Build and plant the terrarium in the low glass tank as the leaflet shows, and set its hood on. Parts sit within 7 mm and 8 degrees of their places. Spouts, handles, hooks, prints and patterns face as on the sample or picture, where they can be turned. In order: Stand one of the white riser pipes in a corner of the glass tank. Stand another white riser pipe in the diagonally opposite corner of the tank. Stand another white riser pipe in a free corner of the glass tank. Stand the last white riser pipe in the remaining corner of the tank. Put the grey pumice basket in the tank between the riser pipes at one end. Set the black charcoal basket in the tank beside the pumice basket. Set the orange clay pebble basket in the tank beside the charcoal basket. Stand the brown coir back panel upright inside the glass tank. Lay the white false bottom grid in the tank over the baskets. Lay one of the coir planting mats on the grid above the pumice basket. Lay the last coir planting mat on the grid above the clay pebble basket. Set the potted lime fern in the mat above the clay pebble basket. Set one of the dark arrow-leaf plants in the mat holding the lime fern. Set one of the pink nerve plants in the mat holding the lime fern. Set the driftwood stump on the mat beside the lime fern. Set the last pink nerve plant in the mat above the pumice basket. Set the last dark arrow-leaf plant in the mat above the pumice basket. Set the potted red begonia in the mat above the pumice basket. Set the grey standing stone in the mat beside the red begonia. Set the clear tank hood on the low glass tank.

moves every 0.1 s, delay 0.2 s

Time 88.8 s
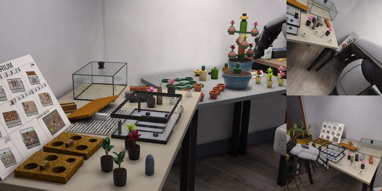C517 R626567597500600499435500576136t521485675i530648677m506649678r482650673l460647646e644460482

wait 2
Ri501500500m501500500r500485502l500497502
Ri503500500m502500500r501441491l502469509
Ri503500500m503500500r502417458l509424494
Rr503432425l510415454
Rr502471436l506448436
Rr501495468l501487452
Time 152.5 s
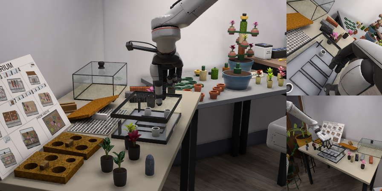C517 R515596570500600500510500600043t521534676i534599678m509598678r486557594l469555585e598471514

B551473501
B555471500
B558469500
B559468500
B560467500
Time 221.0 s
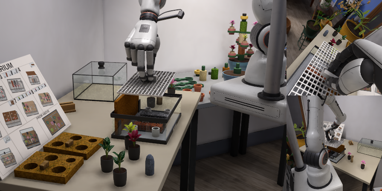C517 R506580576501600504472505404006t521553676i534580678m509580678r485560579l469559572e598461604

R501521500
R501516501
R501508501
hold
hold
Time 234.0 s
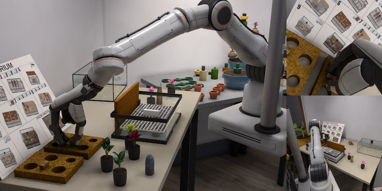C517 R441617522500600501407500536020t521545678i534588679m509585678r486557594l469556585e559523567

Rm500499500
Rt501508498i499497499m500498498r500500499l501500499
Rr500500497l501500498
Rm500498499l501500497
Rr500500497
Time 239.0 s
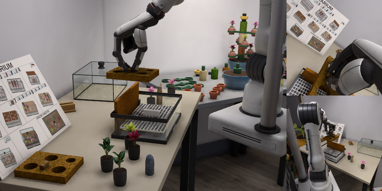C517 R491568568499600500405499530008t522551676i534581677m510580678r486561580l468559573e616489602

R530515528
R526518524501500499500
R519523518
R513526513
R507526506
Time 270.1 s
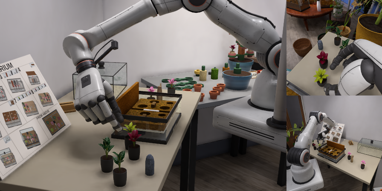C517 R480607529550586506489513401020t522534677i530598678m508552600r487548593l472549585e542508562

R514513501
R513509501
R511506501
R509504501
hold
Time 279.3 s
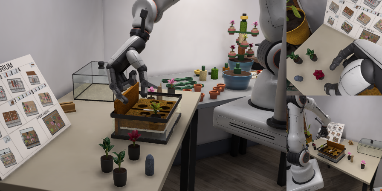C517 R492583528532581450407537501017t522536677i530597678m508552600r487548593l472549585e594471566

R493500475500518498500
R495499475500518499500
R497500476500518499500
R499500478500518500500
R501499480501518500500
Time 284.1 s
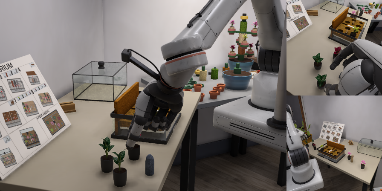C517 R493594474458591495511511599020t521534677i530599678m508552600r487548593l472549585e579492518

R501527501
R499528501
R497528501
R493523501
R489517500
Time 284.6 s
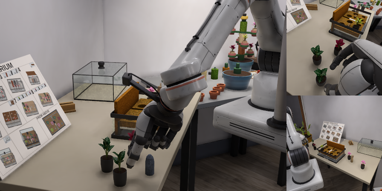C517 R493609474458591495512511599020t521534677i530599678m508552600r487548593l472549585e576497515

R488511500
R490508501
R492505501
R494503501
R496501500
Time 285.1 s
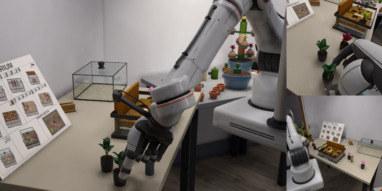C517 R487617474459591495512511599020t521534677i530599678m508552600r487548593l472549585e572503512

hold
hold
hold
Rt500507500i501496501
Ri502496501
Ri501496501
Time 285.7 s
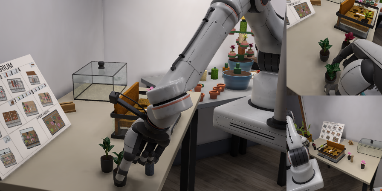C517 R486618474459591495511511599020t521534677i530598678m508552600r487548593l472549585e570504511

Ri500495500
Rt500503499i500495500
Ri500494499
Ri500494499
Rt501504498
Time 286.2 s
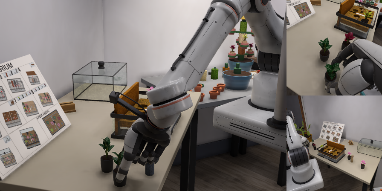C517 R486618474458591495511511599011t521540677i532593680m508552600r487548593l472549585e571504511

hold
Rt502506498
hold
hold
R501491501
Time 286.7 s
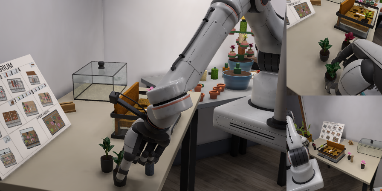C517 R486618474459591495511511599010t521541676i532592680m508552600r487548593l472549585e571504511

R501482501
R500474501
R500470501
R500463501
R500459503
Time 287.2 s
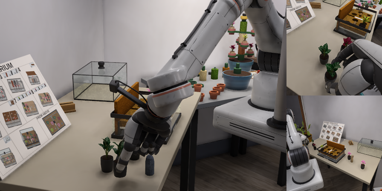C517 R486609474458591494511511599009t521541676i532592680m508552600r487548593l472549585e572501513

R501458514500499500500
R502462527500497500500
R502473541500494501500
R502482549501493501500
R504489554501493500500
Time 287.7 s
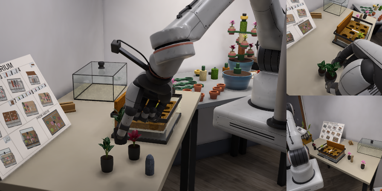C517 R486589481459591492507512599009t522541676i532591680m508552600r487548593l472549585e578490522

R504492554501492500500
R503495555501491500500
R503497555501491500500
R504499556501492500500
R504500554501492500500
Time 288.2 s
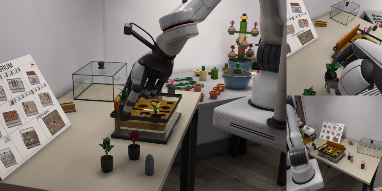C517 R488584510460591486490512599009t522542676i532591680m508552600r487548593l472549585e590476543

R503503553501492500500
R503505550501492500500
R503506546501494500500
R503507541501495500500
R503510537501496500500
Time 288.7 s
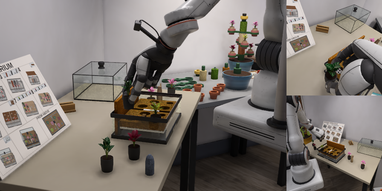C517 R490586538464591479474512596008t522542675i532591680m508552600r487548593l472549585e603470559

R502512533501497501500
R501516525501497501500
R501520517501498500500
R501520509
R501516503
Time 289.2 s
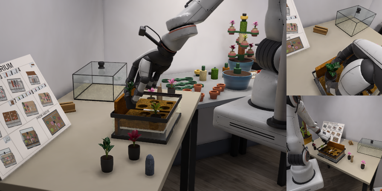C517 R492593555466591476466512593008t522542675i532591680m508552600r487548593l472549585e608469564

R501508501
hold
hold
R501500500
R501501499501500501500
R501502499
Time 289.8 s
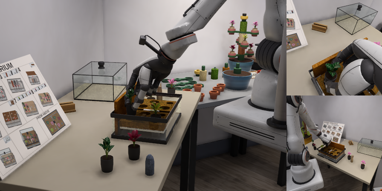C517 R492599556466591477466511593008t522542675i532591680m508552600r487548593l472549585e604470562

R501502500
R501504501
R501506501
R500507500
R500507500
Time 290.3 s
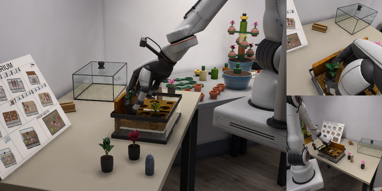C517 R492600556465591477466510594008t522542675i532591680m508552600r487548593l472549585e602470562

R501507500
R501507501
R501505501
R501504501
hold
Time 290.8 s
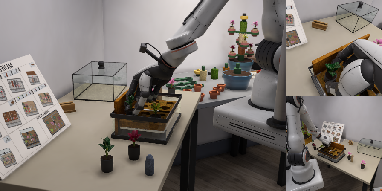C517 R492605556465591477466510594008t522542675i532591680m508552600r487548593l472549585e599471561

hold
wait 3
R501500500
hold
hold
hold
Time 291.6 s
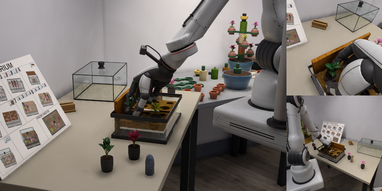C517 R492606556465591477466510594008t522542675i532591680m508552600r487548593l472549585e598471561

Rt499489502i500503500
Rt499486502i500505500
Rt500485502i500506501
Rt500493501i500502500
Rt501496501i500499500
Rt502499500i500498499
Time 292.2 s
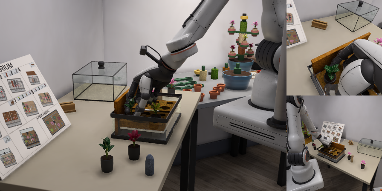C517 R492606556465591478466510594019t521534677i532596680m508552600r487548593l472549585e598471561

Rt503501500i500498500
Rt504503500
Rt504504499
Rt503503499
Rt501501499
Rt497499500
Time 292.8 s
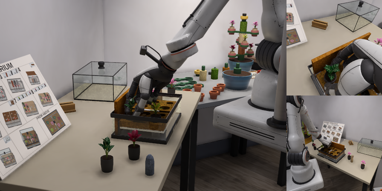C517 R492606556465591477466510593014t523537677i532594680m508552600r487548593l472549585e598471561

R502499501t495497500i499500499
R505496503t495497501
R509493505t499498501
R510492506t501500500i500501500
Rt502501500
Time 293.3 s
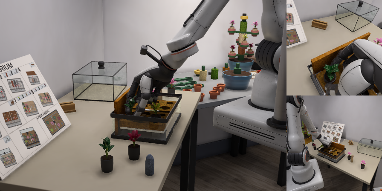C517 R493606556465591477466510594016t520536676i531594679m508552600r487548593l472549585e599471561

Ri500501500
Ri500501500
Ri499502499
R502498501
R505494504
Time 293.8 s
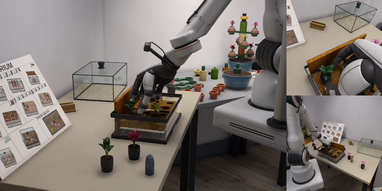C517 R495604558465591477466510594016t521536677i531595679m508552600r487548593l472549585e602470562

R508490505
R509485505
R507485504
R504490503
hold
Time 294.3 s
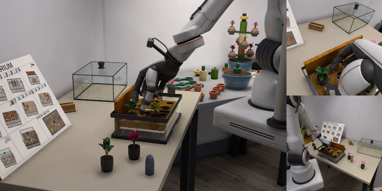C517 R498600559465591477466510594017t521536677i530597678m508552600r487548593l472549585e608469564

hold
R500487500i502501500m500499509r499506500l499505500
R501474502501501500500t500494500i504506500m500525563r500506501l499504501
R502467507501505499500t500489500i503511500m501556575l500503501
R502467513501511498500r500502500l500502500
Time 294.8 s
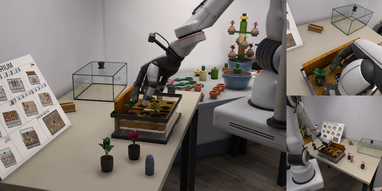C517 R498596560465591478466510594017t521536677i530597678m508551603r486550593l471550585e613469565

R503475520501515497500m501531516r499502500
R504485525501517496500m501509502r499502500
R504490526502518496500r500502500l500501499
R504493525502518496500
R503495525501518496500r500501500
